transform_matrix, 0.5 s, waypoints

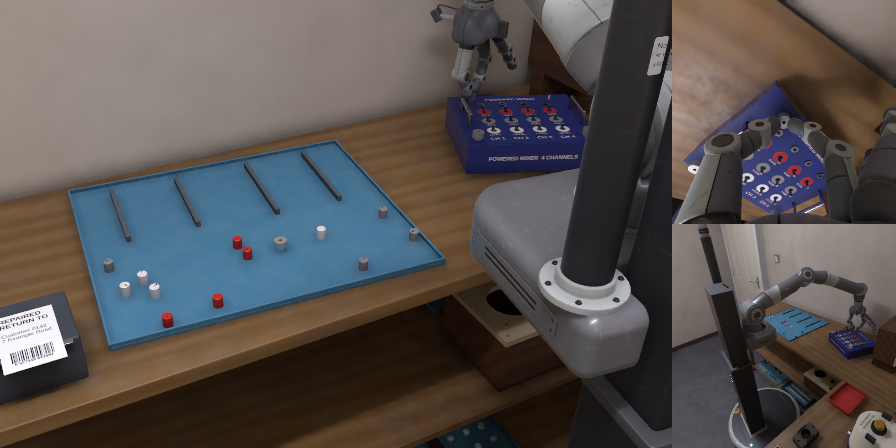R 778 -172 902, 3 -3 -100, 56 -83 4, 8, tips 0 -17 175, 30 125 157, 0 15 178, -30 124 157. Base. Camera -567 600 1549, 79 -28 -55, -33 -94 0
matrix: 0.828 0.560 0.031 0.778 0.561 -0.827 -0.032 -0.172 0.008 0.044 -0.999 0.902; gripper: 0.008; thumb: 0.000 -0.017 0.175; index: 0.030 0.125 0.157; middle: 0.000 0.015 0.178; ring: -0.030 0.124 0.157
base: 0.000 0.000 0.000

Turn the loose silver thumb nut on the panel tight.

matrix: 0.888 -0.459 -0.015 0.779 -0.460 -0.887 -0.040 -0.171 0.005 0.043 -0.999 0.897; gripper: 0.009; thumb: 0.000 -0.017 0.176; middle: 0.000 0.016 0.179
